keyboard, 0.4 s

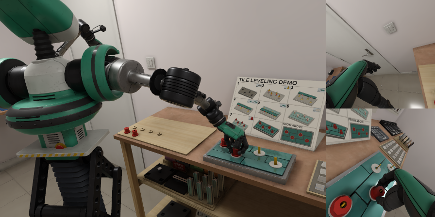R 235 505 816, 0 100 0, 88 0 -47, 17, tips 9 31 123, 23 64 125, 6 63 125, -10 43 56, -22 42 51. L -380 118 1343, 0 100 0, -18 0 -98, 96, tips 15 12 123, 21 -106 124, 4 -106 125, -13 -107 122, -28 -104 102. Base. Camera 1412, -4 33 94, 99 13 0

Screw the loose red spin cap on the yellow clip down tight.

R> r1 q8 x12 thumb -18 -37 18 index 2 23 9 middle 1 17 7
